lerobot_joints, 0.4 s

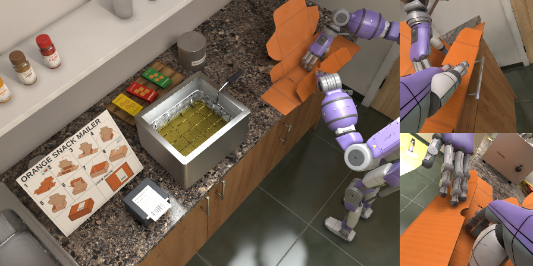R joints 54 14 -39 65 68 -76 -61, 504 -30 927, 2 1 -100, 9 100 1, 80, tips 14 -1 125, 21 95 125, 3 93 125, -13 96 121. L joints 21 32 -24 113 51 -73 -24, 385 107 931, 3 -2 -100, -54 84 -3, 30, tips 56 -104 74, 27 -143 96, 5 -153 102, -13 -146 97. Torso joints 536. Base. Camera 24 1225 2234, 38 -40 -83, -73 -68 -1
{"right_j1.pos": 53.9, "right_j2.pos": 14.3, "right_j3.pos": -39.1, "right_j4.pos": 64.6, "right_j5.pos": 67.8, "right_j6.pos": -76.1, "right_j7.pos": -60.8, "right_grip.pos": 84, "right_thumb_x.pos": 14.4, "right_thumb_y.pos": -1.1, "right_thumb_z.pos": 124.7, "right_index_x.pos": 21.0, "right_index_y.pos": 95.1, "right_index_z.pos": 125.2, "right_middle_x.pos": 2.6, "right_middle_y.pos": 93.5, "right_middle_z.pos": 125.1, "right_ring_x.pos": -12.5, "right_ring_y.pos": 95.5, "right_ring_z.pos": 121.4, "left_j1.pos": 21.3, "left_j2.pos": 31.7, "left_j3.pos": -23.7, "left_j4.pos": 113.0, "left_j5.pos": 51.3, "left_j6.pos": -73.0, "left_j7.pos": -23.6, "left_grip.pos": 31, "left_thumb_x.pos": 55.6, "left_thumb_y.pos": -103.5, "left_thumb_z.pos": 74.5, "left_index_x.pos": 26.8, "left_index_y.pos": -143.4, "left_index_z.pos": 96.3, "left_middle_x.pos": 4.8, "left_middle_y.pos": -153.5, "left_middle_z.pos": 102.1, "left_ring_x.pos": -12.6, "left_ring_y.pos": -145.8, "left_ring_z.pos": 96.7, "t1.pos": 535.8, "forward.pos": 0.0, "left.pos": 0.0, "turn_left.pos": 0.0}

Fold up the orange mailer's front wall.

{"right_j1.pos": 53.9, "right_j2.pos": 13.7, "right_j3.pos": -39.3, "right_j4.pos": 62.2, "right_j5.pos": 67.9, "right_j6.pos": -75.6, "right_j7.pos": -62.3, "right_grip.pos": 87, "right_thumb_x.pos": 15.6, "right_thumb_y.pos": 0.9, "right_thumb_z.pos": 124.7, "right_index_x.pos": 21.1, "right_index_y.pos": 95.1, "right_index_z.pos": 125.3, "right_middle_x.pos": 4.9, "right_middle_y.pos": 103.5, "right_middle_z.pos": 126.1, "right_ring_x.pos": -12.5, "right_ring_y.pos": 95.3, "right_ring_z.pos": 121.4, "left_j1.pos": 23.7, "left_j2.pos": 30.8, "left_j3.pos": -24.7, "left_j4.pos": 109.4, "left_j5.pos": 51.5, "left_j6.pos": -74.1, "left_j7.pos": -24.4, "left_grip.pos": 31, "left_thumb_x.pos": 56.0, "left_thumb_y.pos": -103.4, "left_thumb_z.pos": 74.5, "left_index_x.pos": 26.9, "left_index_y.pos": -143.7, "left_index_z.pos": 96.0, "left_middle_x.pos": 3.8, "left_middle_y.pos": -153.3, "left_middle_z.pos": 102.1, "left_ring_x.pos": -23.7, "left_ring_y.pos": -143.7, "left_ring_z.pos": 96.8, "t1.pos": 534.5, "forward.pos": 0.1, "left.pos": 0.0, "turn_left.pos": 0.0}
